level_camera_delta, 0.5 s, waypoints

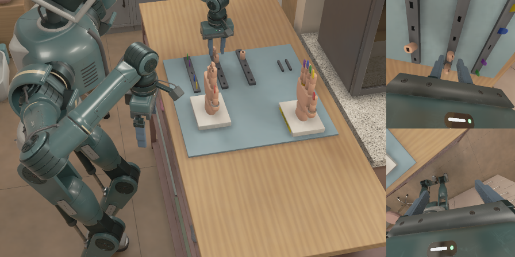R -117 996 1013, 0 100 0, -15 0 -99, 110. L 81 1264 1672, 1 100 0, -98 1 -20, 32. Base. Camera 2215, 0 70 71, 100 0 0

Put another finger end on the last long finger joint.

R500500500 L500531500501500500500 B500500500
